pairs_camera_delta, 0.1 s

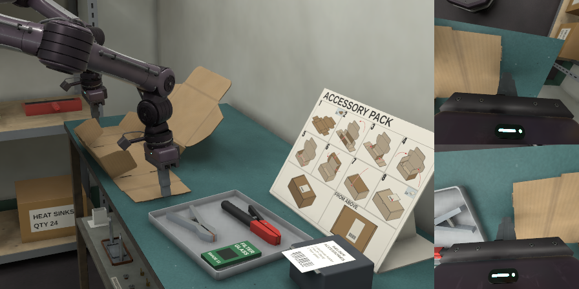R -128 116 1494, 10 95 30, -45 -22 86, 0. L -406 -80 2011, 1 89 46, -45 -41 80, 0. Base. Camera 660, 1 -94 -35

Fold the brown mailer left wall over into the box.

R: position x=+2 y=+11 z=+3 | L: position x=-1 y=+12 z=+4 rotation rx=+0.0 ry=-0.3 rz=-0.1 grip=+1 | base forward=+0 left=+0 turn_left=+0.0
